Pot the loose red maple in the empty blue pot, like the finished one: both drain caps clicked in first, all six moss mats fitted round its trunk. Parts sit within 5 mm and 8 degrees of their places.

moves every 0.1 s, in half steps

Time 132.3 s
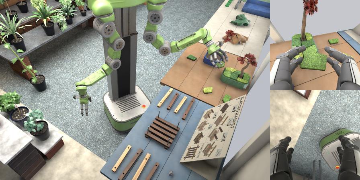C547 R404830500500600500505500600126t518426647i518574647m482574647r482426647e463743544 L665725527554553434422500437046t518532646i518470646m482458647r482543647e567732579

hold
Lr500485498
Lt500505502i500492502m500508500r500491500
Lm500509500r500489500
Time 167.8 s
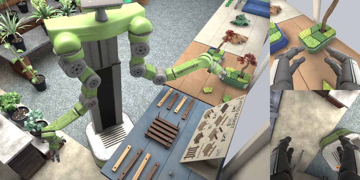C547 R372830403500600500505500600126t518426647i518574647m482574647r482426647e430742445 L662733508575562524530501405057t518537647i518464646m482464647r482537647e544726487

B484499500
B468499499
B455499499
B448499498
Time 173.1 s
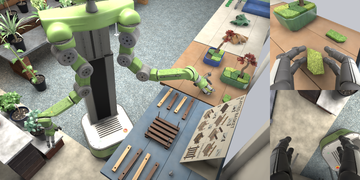C547 R358830429500600500506500600126t518426647i518574647m482574647r482426647e416742472 L641753488578563506508500400047t518532647i518468646m482468647r482532647e520732503

Lt500495500i500505500m500505500r500495500
Lt500498499i500503499m500504499r500496499
Lt500496499i500507499m500508498r500492498
Lt500493498i500511497m500513496r500487496
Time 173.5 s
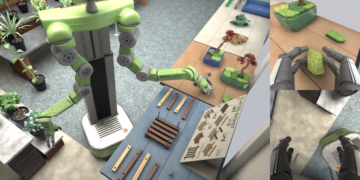C547 R358830429500600500506500600126t518426647i518574647m482574647r482426647e416742472 L641753488578563506508500400035t518526646i518475646m482471646r482529646e520732503

L498488499m500514497r500486497
L497470501t500503501i500496501m500502500r500498500
L497462501t500505502i500492503
L499464502r500497500
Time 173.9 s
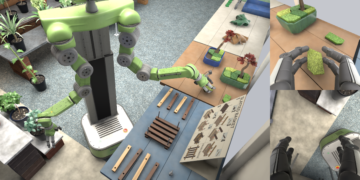C547 R358830429500600500506500600126t518426647i518574647m482574647r482426647e416742472 L641749488578563506508500400033t518526646i518476646m482471647r482530647e521731503

L499476502i500497501m500504500r500496500
L500486500
Lm500505500r500495500
hold
Lm500506499r500494499
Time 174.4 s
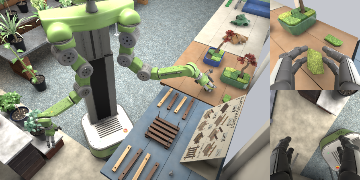C547 R358830429500600500506500600126t518426647i518574647m482574647r482426647e416742472 L641746488578563506508500400037t518527647i518473647m482471648r482529647e522730503

L502494518500496500500
L510486539500490500500r500493499
L521472570501480498500m500507498r500493498
L528464598501474498500
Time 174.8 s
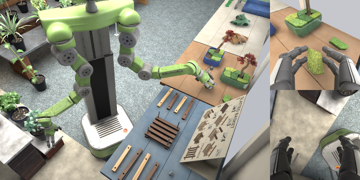C547 R358830429500600500506500600126t518426647i518574647m482574647r482426647e416742472 L644743495577562511515500401037t518527647i518473647m482471647r482529647e524729504

L531462616501470498500m500508498r500492498
L527462621500468500500m500508498
L522466623500468500500
L519468625499468502500m500509498
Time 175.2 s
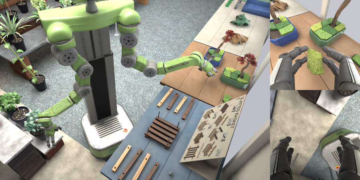C547 R358830429500600500506500600126t518426647i518574647m482574647r482426647e416742472 L650736521573562528536499407038t518527647i518473647m482471647r482529647e532725508

L519474625502468501500r500491498
L522474623503466499500m500510498
L524482624503464499500
L527488625500464500500m500510497r500490497
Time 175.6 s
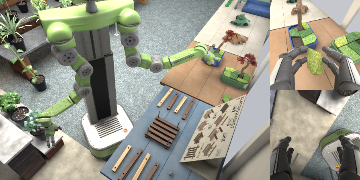C547 R358830429500600500506500600126t518426647i518574647m482574647r482426647e416742472 L655731547564562545557500418038t518527647i518473647m482471647r482529647e542719514

L527496621500460500500m500511497
L527502615500458500500
L521504589499466502500r500489498
L512502559499476502500m500511497
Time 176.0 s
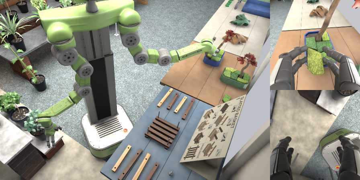C547 R358830429500600500506500600126t518426647i518574647m482574647r482426647e416742472 L660732571549564560577500437038t518527647i518473647m482471647r482529647e555709520

L503500528500486500500m500512497
L499498510r500488497
hold
Lm500512497r500487497
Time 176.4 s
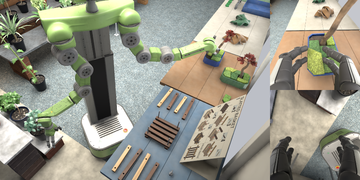C547 R358830429500600500506500600126t518426647i518574647m482574647r482426647e416742472 L660732575545564563581500442038t518527647i518473647m482472647r482529647e558707522

hold
Lm500513497r500487497
Lr500486497
L498498499
Lm500514497
Lr500486497
Lr500485497
hold
Lm500515496r500485496
Lr500485496
Lm500516496
Lr500484496
L498500499
L500510500497500501500m500517496
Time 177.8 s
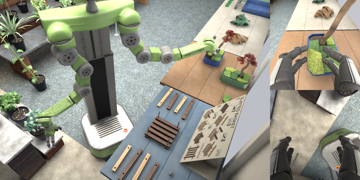C547 R358830429500600500506500600126t518426647i518574647m482574647r482426647e416742472 L661732575545564563581500441038t518527647i518473647m482471647r482528647e558707522

L502518501
L501522503r500484495
L499518502t500504500i500496500m500513496r500488496
Lt500508500i500492500m500508497r500493497
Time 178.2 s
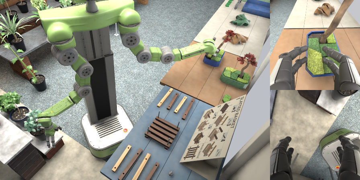C547 R358830429500600500506500600126t518426647i518574647m482574647r482426647e416742472 L661737575545565562581500441039t518528647i518472647m482471647r482528647e558707522

Lm500507497r500494497
L498498499m500505497r500495497
Lm500504498r500496498
Lm500503499r500497499
Lm500502500r500498500
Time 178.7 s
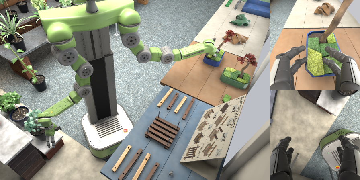C547 R358830429500600500506500600126t518426647i518574647m482574647r482426647e416742472 L661737575545565562581500441053t518535647i518466647m482471645r482529645e558707522

Lm500501500r500499500
Lm500501500r500499500
Lm500499500r500501500
Lm500498500r500501501
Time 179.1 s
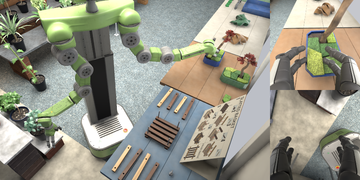C547 R358830429500600500506500600126t518426647i518574647m482574647r482426647e416742472 L661737575545565562581500441053t518535647i518465647m482470646r482530645e558707522

Lm500498501r500502501
Lm500497501r500503501
Lm500496501r500503501
Lr500503500
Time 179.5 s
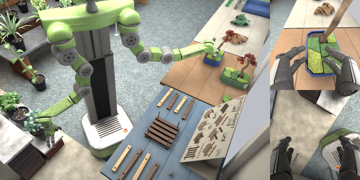C547 R358830429500600500506500600126t518426647i518574647m482574647r482426647e416742472 L661737575545565562581500441053t518535647i518465647m482467647r482533646e558707522

Lr500502500
hold
hold
L494480498
L493462489t500503500i500497500m500497500r500503500
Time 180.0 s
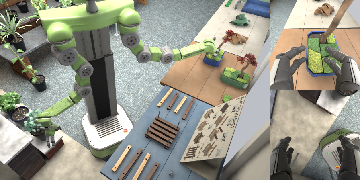C547 R358830429500600500506500600126t518426647i518574647m482574647r482426647e416742472 L661735575545565562581500441053t518535647i518465647m482465647r482535646e558707522

L489460463500510500500t500508500i500492500m500492500r500508500
L491472434500522500500t500513500i500486500m500487500r500513500
L495492403503536499500t500516500i500484500m500484500r500516500
L500506382503546499500
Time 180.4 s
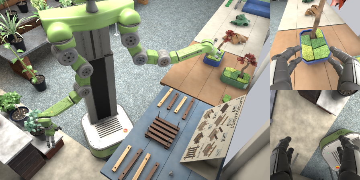C547 R358830429500600500506500600126t518426647i518574647m482574647r482426647e416742472 L660730562554564555572500430079t518548647i518453647m482453647r482547647e553711518

Re500498500 L503516372501552498500e455548470
L505514373501554498500
L504516375501554498500
L505514373501556496500i500499500
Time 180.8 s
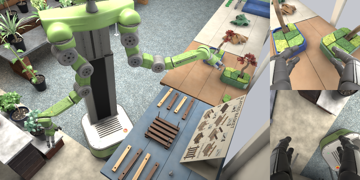C547 R358830429500600500506500600126t518426647i518574647m482574647r482426647e416742472 L662734532572563529537501407091t518554647i518447647m482447647r482553647e544719512

L506516371499556496500
L505514373499554497500
L507514374499554497500
L507516374499554497500
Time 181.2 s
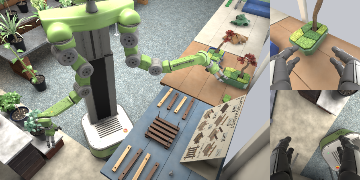C547 R358830429500600500506500600126t518426647i518574647m482574647r482426647e416742472 L663737507579561503504501400091t518554647i518446647m482447647r482553647e540722508

L507516374499556497500
L507514374497556497500
L507514378497552497500
L509512387497548497500
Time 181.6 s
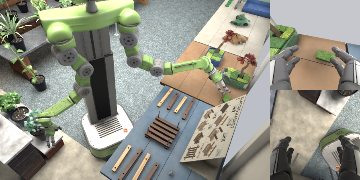C547 R358830429500600500506500600126t518426647i518574647m482574647r482426647e416742472 L665741477575559470462501407091t518554647i518446647m482447647r482553647e543721505

L505510415498538499500
L501504446498524499500
L500500475498512499500
hold
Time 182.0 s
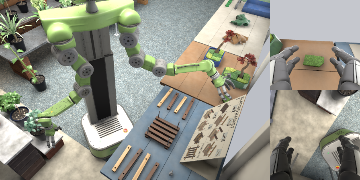C547 R358830429500600500506500600126t518426647i518574647m482574647r482426647e416742472 L666742467570559459449500414091t518554647i518446647m482447647r482553647e547719503

hold
hold
hold
hold
L500512500
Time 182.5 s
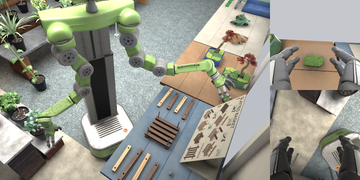C547 R358830429500600500506500600126t518426647i518574647m482574647r482426647e416742472 L666742467570559459449500414091t518554647i518446647m482447647r482553647e547719503

L504526499
L507538498
L509538497
L507536498500502500500
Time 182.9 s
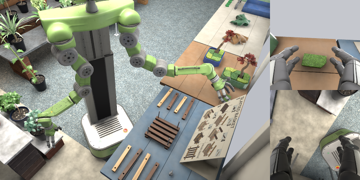C547 R358830429500600500506500600126t518426647i518574647m482574647r482426647e416742472 L668750466569559459449500414091t518554647i518446647m482447647r482553647e548720503

L505526497t500497500i500502500m500502500r500497500
L500514500t500494500i500508500m500505500r500495500
Lt500495500i500505500r500495500
L497498501i500505500m500505500r500495500
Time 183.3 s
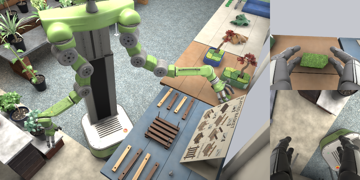C547 R358830429500600500506500600126t518426647i518574647m482574647r482426647e416742472 L668753466569559458448500415081t518549647i518452647m482450647r482549646e549720503

Lt500499500i500504500m500505500r500495500
Lt500499500i500504500m500505500r500496500
Lt500497500m500500499r500499500
Lt500496500m500499500
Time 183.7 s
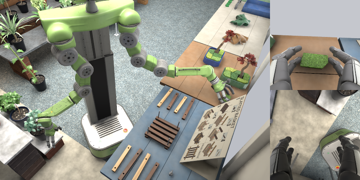C547 R358830429500600500506500600126t518426647i518574647m482574647r482426647e416742472 L669753466569559458448500415075t518547647i518455647m482452646r482547646e549720503

Lt500499500i500502500m500503500r500497500
Lt500497500i500508499m500509500r500491500
Lt500494500i500513499m500515500r500486500
Lt500493500i500513499m500516499r500485499
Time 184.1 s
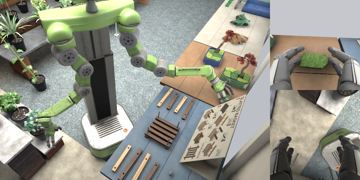C547 R358830429500600500506500600126t518426647i518574647m482574647r482426647e416742472 L669753466569559458448500415060t518541647i518465646m482454647r482545647e549720503

L497494501t500501500i500493501m500503500r500498500
L496478501i500489501
L492458504500502500500m500503500
L474442514501514498500m500504500r500496500
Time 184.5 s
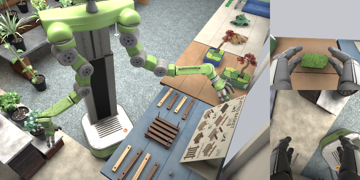C547 R358830429500600500506500600126t518426647i518574647m482574647r482426647e416742472 L668748466568559457447500415070t518544647i518457647m482454647r482547647e549720503

L451432526499524497500
L425432534498536499500m500505500r500495500
L408434534500542500500
L394442526500540500500m500506500r500494500e465510528
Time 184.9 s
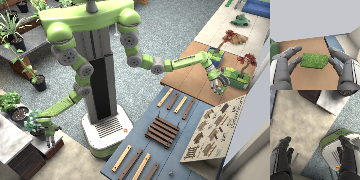C547 R358830429500600500506500600126t518426647i518574647m482574647r482426647e416742472 L652735473557558442428501431071t518544647i518456647m482454647r482547647e543720509

L388450513499536502500e459514522
L386454506497534501500m500507500r500493500
L386454501498534499500
L384456501500532500500m500507500r500492500
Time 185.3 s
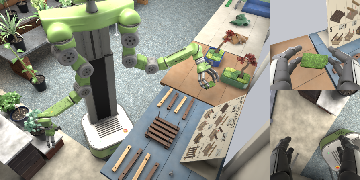C547 R358830429500600500506500600126t518426647i518574647m482574647r482426647e416742472 L628725473543557430414501449071t518544647i518456647m482454647r482546647e533723512

L384456499499530502500t500497500i500502500m500503500r500497500
L391458499499530502500t500495500i500505500m500501500r500499500
L401464500499528502500m500501500r500499500
L427472498499522502500t500496500i500505500m500501500r500499500
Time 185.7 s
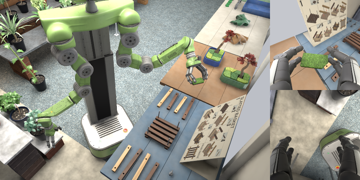C547 R358830429500600500506500600126t518426647i518574647m482574647r482426647e416742472 L606717473529558424406501465063t518539647i518460647m482453647r482547647e524722513

L454482499499514502500m500505500r500495500
L477492499499508502500t500495499i500508499m500511500r500489500
Lt500492499i500512498m500516499r500484499
hold
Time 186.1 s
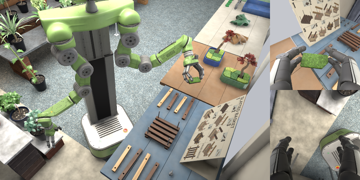C547 R358830429500600500506500600126t518426647i518574647m482574647r482426647e416742472 L602716473525558422405501470046t518532646i518470646m482455647r482546647e521721513

hold
Lt500506501i500491501m500510500r500490500
L497498501m500511500r500488500 B497504500
Lm500513499r500486499 B491511500
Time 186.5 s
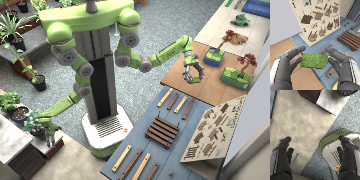C547 R358831430500600500506500600126t518426647i518574647m482574647r482426647e416742472 L602716473525558422405501470055t518536647i518465646m482454647r482546647e522720514

Lm500515499r500485499 B484519500
Lm500516499r500483499 B478527500
Lm500518499r500482499 B472534500
Lm500519498r500480498 B467540500
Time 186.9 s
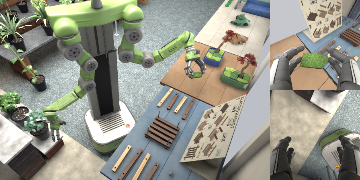C547 R364830444500600500506500600126t518426647i518574647m482574647r482426647e422742485 L608716488525558422405500470058t518537647i518463646m482455647r482545647e527720526

Lm500521498r500479498 B462545501
Lm500522498r500477498 B459549501
Lm500524497r500476497 B457552500
Lm500525497r500475497 B456554500
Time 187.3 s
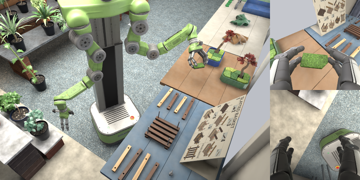C547 R375830469500600500506500600126t518426647i518574647m482574647r482426647e432742509 L619716513525558422405500470058t518537647i518463646m482455647r482545647e537720550

Lm500527497r500473496 B455555500
Lm500528496r500472495 B455554501
Lm500529495r500471495 B456552501
Lm500531495r500469494 B458549501
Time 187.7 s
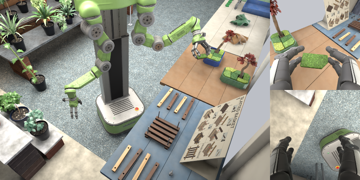C547 R385830492500600500506500600126t518426647i518574647m482574647r482426647e444742535 L630716537525557422405500470058t518537647i518463646m482455647r482545647e549720577

Lm500532494r500468494 B462546500
Lm500533494r500467494 B467541500
Lm500535494r500466493 B472535500
Lm500536493r500464493 B477527500
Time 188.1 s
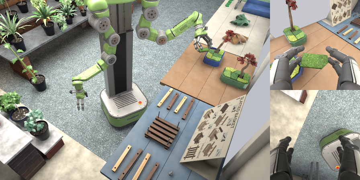C547 R395830515500600499506501600126t518426647i518574647m482574647r482426647e453742556 L639716560525557422405500470058t518537647i518463646m482455647r482545647e558720598

Lm500537492r500463492 B483520500
Lm500539491r500462491 B489512500
Lm500540491r500461491 B495506500
Lm500541490r500459490 B497506500
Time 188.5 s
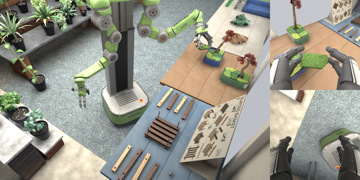C547 R397830521500600499506501600126t518426647i518574647m482574647r482426647e455742564 L641716566525557422405500470058t518537647i518463646m482455647r482545647e561720606

Lm500542490r500458490 B494513500
Lm500543489r500457489 B489523500
Lm500544488r500456488 B483532500
Lm500545488r500455488 B479540500
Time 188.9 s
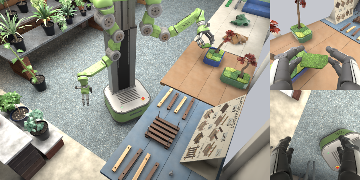C547 R402831527500600500506500600126t518426647i518574647m482574647r482426647e461742571 L646716572525558422405501470058t518537647i518463646m482455647r482545647e566720613

B475547499
B473553499
B471557499
B469560500
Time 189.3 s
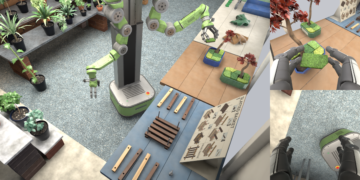C547 R418830550500600500506500600126t518426647i518574647m482574647r482426647e475742591 L663716595525558422405500470058t518537647i518463646m482456647r482545647e580720632

B468562500
B467563500
B468563499
B469561499
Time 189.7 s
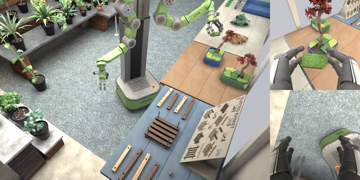C547 R436830575500600500506500600126t518426647i518574647m482574647r482426647e492742615 L680716619525557422405500470058t518537647i518463646m482456647r482545647e597720656

B471558499
B473552500
B476546500
B479539500
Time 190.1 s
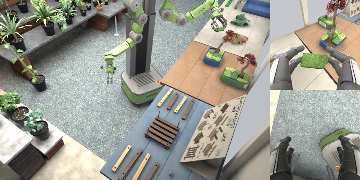C547 R450830594500600499506501600126t518426647i518574647m482574647r482426647e507742635 L694716638525557422405500470058t518537647i518463646m482456647r482545647e612720677

B483532499
L497498497 B488524500
B493515500
hold
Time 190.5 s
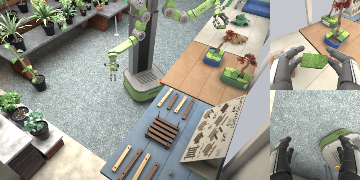C547 R456830603500600499506501600126t518426647i518574647m482574647r482426647e514742645 L700716647525557422405500470058t518537647i518463646m482456647r482545647e619720686

hold
hold
hold
hold
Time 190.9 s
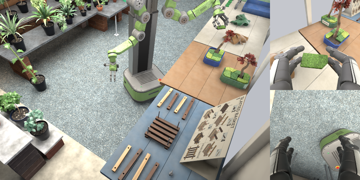C547 R455830602500600500506500600126t518426647i518574647m482574647r482426647e514742645 L699716645525558422405500470058t518537647i518463646m482456647r482545647e619720686

hold
hold
hold
hold
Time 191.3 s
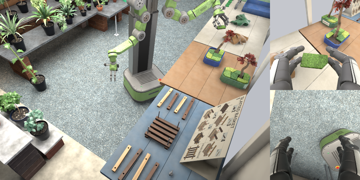C547 R455830602500600500506500600126t518426647i518574647m482574647r482426647e514742645 L700716646525558422405500470058t518537647i518463646m482456647r482545647e620720686

L487502483500508500500
L474506464500518500500
L458512437500528500500
L447518414500538500500
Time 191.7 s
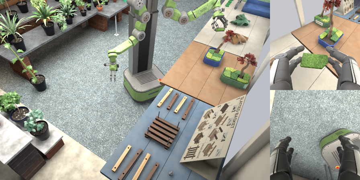C547 R455830602500600500506500600126t518426647i518574647m482574647r482426647e514742645 L693718636513558419401500484058t518537647i518463646m482456647r482545647e619720685

L440522402500544500500
L443524400498546499500
L452530397500546500500
L464536395500548500500
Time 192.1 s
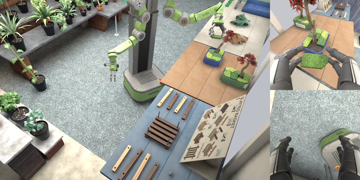C547 R455830602500600500506500600126t518426647i518574647m482574647r482426647e514742645 L682724615486558420402501517058t518537647i518463646m482456647r482545647e621720679

L477540399500544500500
L488540411500540500500
L495530435501528498500
L497518459501518498500
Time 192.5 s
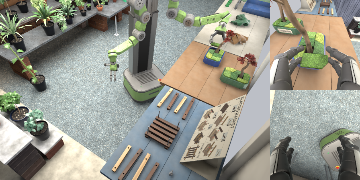C547 R455830602500600500506500600126t518426647i518574647m482574647r482426647e514742645 L679731598466558426409500542058t518537647i518463646m482456647r482545647e630718670

L498508482
hold
hold
L499498502
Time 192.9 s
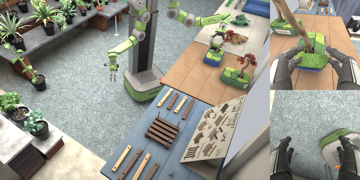C547 R455830602500600500506500600126t518426647i518574647m482574647r482426647e514742645 L679732597465558427410501544058t518537647i518463646m482456647r482545647e631718668

L500498500500500500500
hold
hold
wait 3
L499498504
